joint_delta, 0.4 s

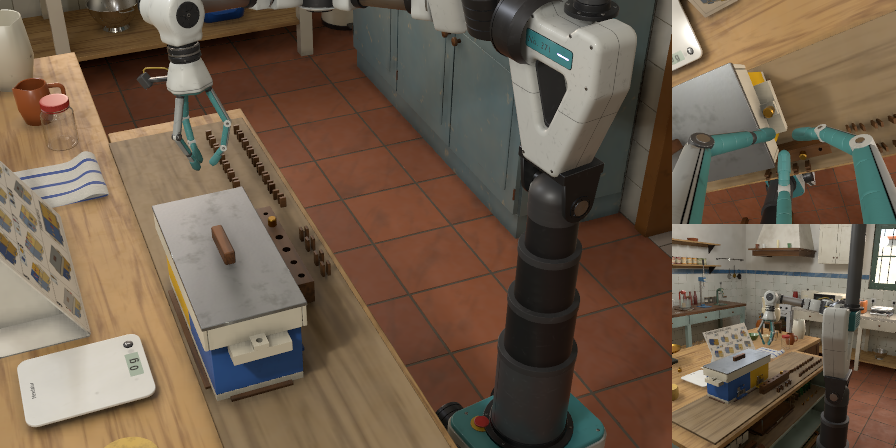R joints 75 67 -67 79 -89 96 -20, 542 -406 235, 0 16 -99, -85 -53 -8, 23, tips 0 -19 199, 15 9 199, -15 9 199. Torso joints 423. Base. Camera 1084 1137 1212, -39 -72 -57, -87 48 -2

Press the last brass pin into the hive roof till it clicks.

R510510448731364577384501t500500500i500500500m500500500 B500500500
